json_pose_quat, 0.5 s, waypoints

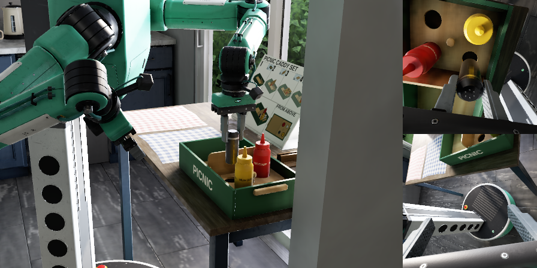R 219 -466 292, 10 74 -66, 62 -57 -54, 110. L 429 -143 182, -1 1 -100, -87 -49 0, 35. Base. Camera 477 -1405 630, -10 94 -33, 99 11 1
{"right": {"position": [0.219, -0.466, 0.292], "rotation": [0.372, -0.867, -0.282, -0.176], "gripper": 0.110}, "left": {"position": [0.429, -0.143, 0.182], "rotation": [0.004, -0.864, 0.503, 0.005], "gripper": 0.035}, "base": [0.000, 0.000, 0.000]}

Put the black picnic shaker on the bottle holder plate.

{"left": {"position": [0.428, -0.143, 0.130], "gripper": 0.001}}
